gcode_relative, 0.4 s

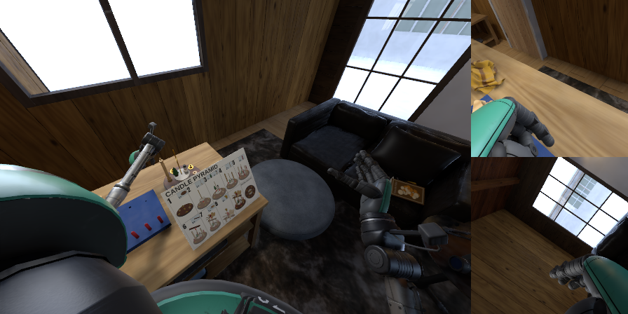R 468 -139 465, 64 76 16, 75 -65 10, 96, tips 15 -12 123, 21 106 124, 4 106 125, -13 107 122, -28 104 102. L 408 621 229, 30 19 -93, 54 -84 0, 17, tips 15 -24 124, 15 -70 126, 6 -43 74, -10 -40 66, -22 -39 59. Base. Head 22 43. Camera 78 31 766, 68 27 -68, 37 -93 0

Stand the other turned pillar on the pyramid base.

T2 G91 G1 X-91.6 Y27.9 Z9.3 A0.0 B-0.3 C10.8 S17.2
